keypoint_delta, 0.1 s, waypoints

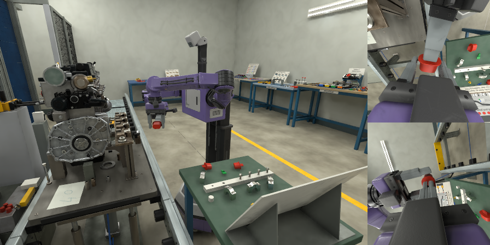R -147 316 996, -2 16 -99, 1 99 16, 3. L -147 321 961, 0 100 0, 100 0 -2, 57. Base. Camera 587, -1 30 95, 100 2 0

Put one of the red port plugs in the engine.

R499502501502501500502492498 L500488501501500498501501500 B500500499
